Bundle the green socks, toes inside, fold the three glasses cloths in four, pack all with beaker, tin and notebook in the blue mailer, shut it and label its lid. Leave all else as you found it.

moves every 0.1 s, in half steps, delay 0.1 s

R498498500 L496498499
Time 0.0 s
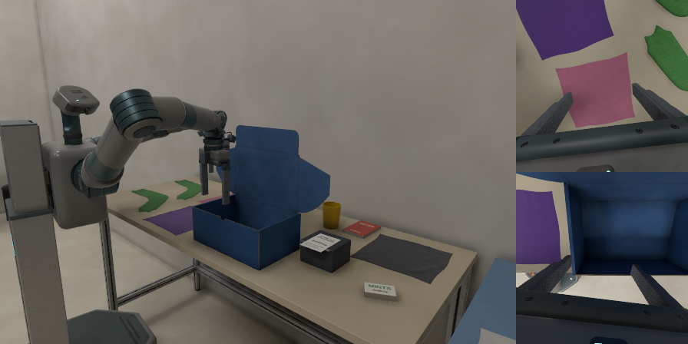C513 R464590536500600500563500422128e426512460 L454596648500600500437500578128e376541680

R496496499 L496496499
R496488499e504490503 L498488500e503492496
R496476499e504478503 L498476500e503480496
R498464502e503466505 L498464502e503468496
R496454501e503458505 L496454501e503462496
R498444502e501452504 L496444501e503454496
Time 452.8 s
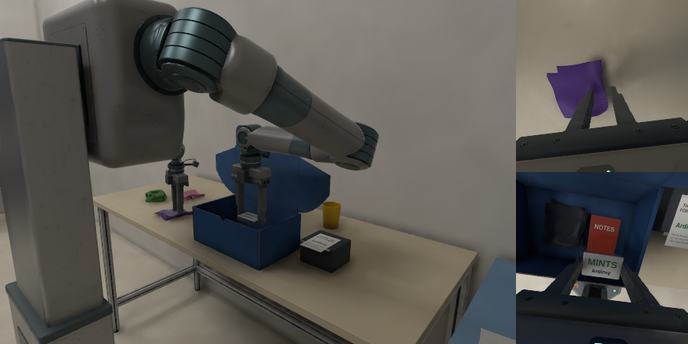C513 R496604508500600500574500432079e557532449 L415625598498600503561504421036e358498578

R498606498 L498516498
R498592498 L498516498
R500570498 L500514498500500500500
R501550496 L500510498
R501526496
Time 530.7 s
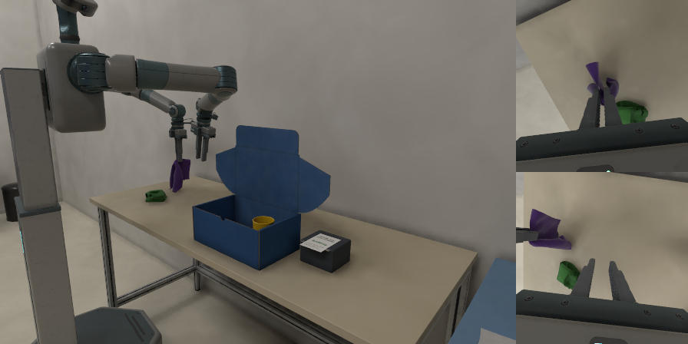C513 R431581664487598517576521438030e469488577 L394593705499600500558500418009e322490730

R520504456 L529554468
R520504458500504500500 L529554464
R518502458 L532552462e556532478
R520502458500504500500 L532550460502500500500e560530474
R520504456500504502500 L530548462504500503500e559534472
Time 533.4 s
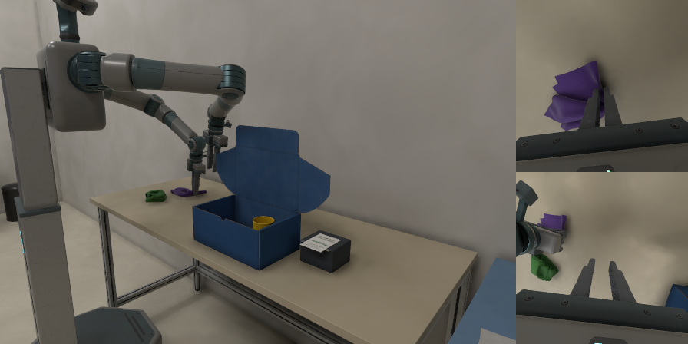C513 R448587636487598516570521431030e477490548 L419628678491599511557514419009e361515705

hold
R501498496502496500500 L503498492498500498500
R503498492502490498500 L510498485496500497500
R508498487503484496500 L518500474495500495500
R510498485503478496500 L523500467493500495500
R515498482505476497500 L526500463491500493500
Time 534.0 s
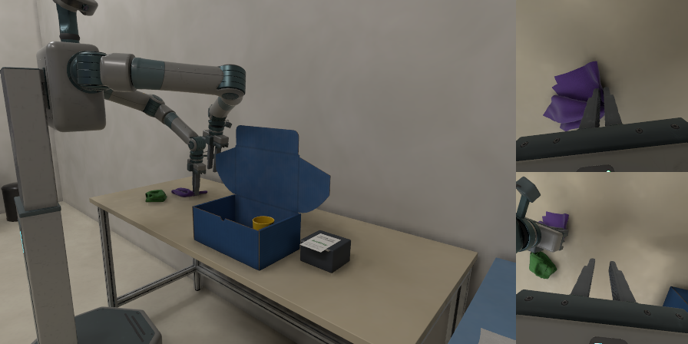C513 R449587635487598516574521436030e477490546 L421628675493599509557511418009e362516704

R514498484505476497500 L525500465491500493500
R510500485503480496500 L520500473493500493500
R505498491503486496500 L513500480
R501498494500492498500
R498498498 L501498496498500498500
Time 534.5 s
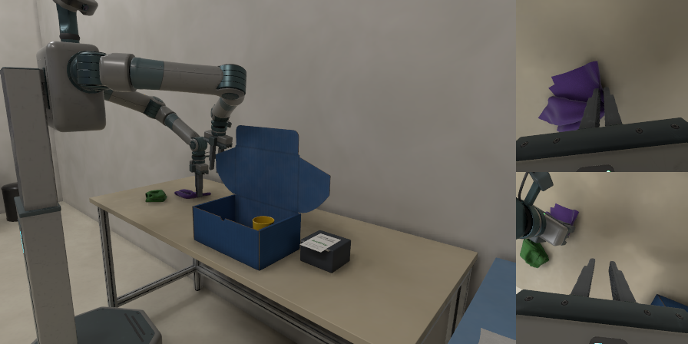C513 R452587632487598517584520449030e477490543 L426629669497600503557504418009e363518702

hold
hold
hold
L498498498
L501496496500500500515
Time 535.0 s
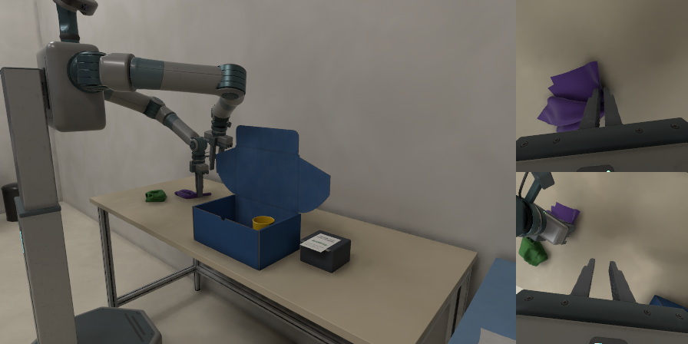C513 R452587632487598516584520450030e477490543 L426629668498600503557503418009e363518702

L503496492
L503496490500500500510
L503496490
hold
L501496496
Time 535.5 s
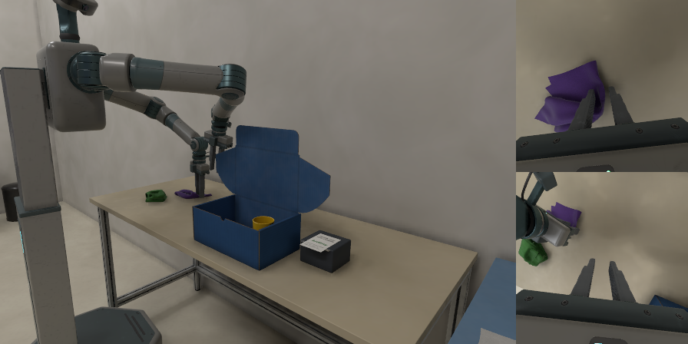C513 R452587632487598516584520450030e477490543 L427628667498600503557503418031e364518701

hold
hold
hold
R498500500500494498500 L498488502
R496500501501486496500e500496512 L498474502498498500500e501482508
R496502501501476494500 L498454502498494498500
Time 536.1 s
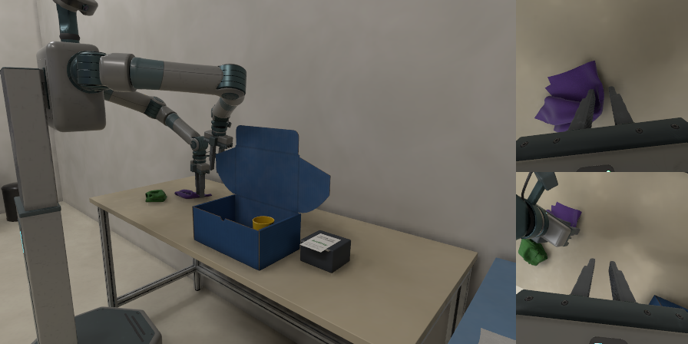C513 R452587632487598516586519453030e477490543 L428626667498600502557503418031e364517702

R495502503501468492500 L495442503496490497500
R495504505499464490500 L493442503496486497500
R495504505499460490500 L491452505496482497500
R493506507501460492500 L491464507498474498500
R495506507501460492500 L486474512498466500500
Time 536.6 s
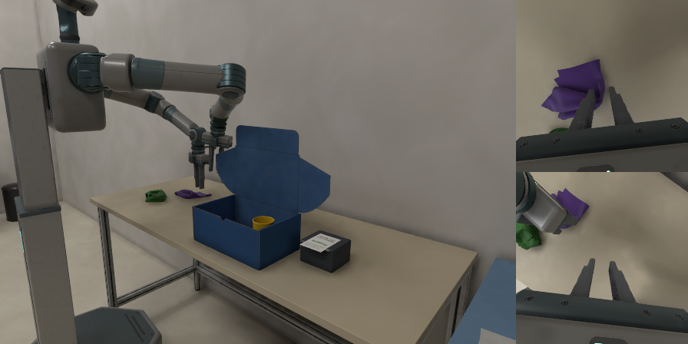C513 R451588633489599513597514478030e477489547 L427616668500600500567500426031e361510707

R493506507503460494500e497500524 L484480514500460500500
R493506509503460494500 L479482517500458500500
R494506511501460494500 L475484521500458500500e481492518
R492506511501460492500 L473484522500460500500
R492506511501458492500 L471486522500460500500
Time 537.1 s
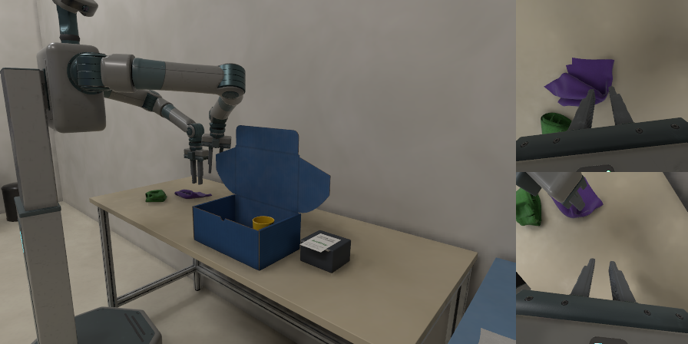C513 R451590635490599511599509509030e476489552 L423612672500600500587500450031e356508712

R492506511503458494500 L468488524500460500500
R494506511503460494500 L466488523500460500500
R494506513503460494500 L466490525500458502500
R492508513501460492500 L466490525500458502500
R492508515501460492500 L468492526500458500500
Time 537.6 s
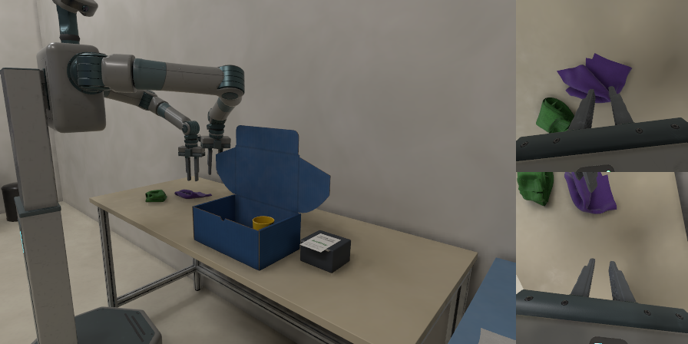C513 R449592638491599510591504540030e475490556 L416610677500600500598500480031e348508717

R492508515501460494500e491502531 L468494524500460500500
R492506515503460494500e492502529 L471494522500460500500
R492506515503460494500e492504529 L473496520500460500500
R492508513503460494500e492508527 L473498518500460500500
R492508513501460494500e492508527 L475498517500460500500
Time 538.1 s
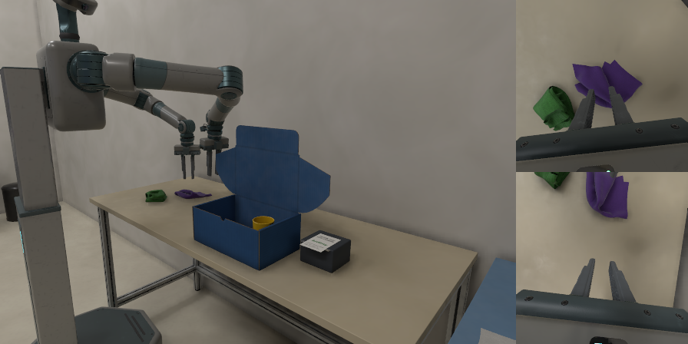C513 R448594641493599508574500567030e474491562 L409609683500600500599500512031e341508721

R492506515503460496500e492508527 L478500515500458500500
R490508515503462496500 L478504515500458500500
R490508517503462496500 L480504513500460500500
R487508518501462496500 L480506513500460500500
R487508518501462496500 L482508512500460500500e487504504
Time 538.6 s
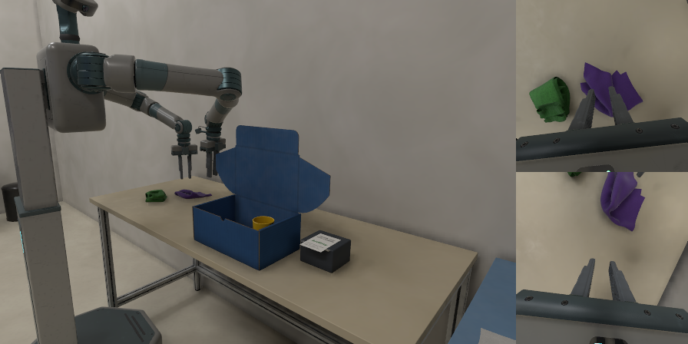C513 R446597645493600507551497586030e472492567 L405610686500600500591500542031e335510723

R487508520503462496500 L482510512500458500500e488508502
R487508520503462496500 L482510512500458500500
R487510518503462496500 L482512512500458500500
R487510520503462496500 L482514512500460500500
R487508520503462496500 L482514512500460500500
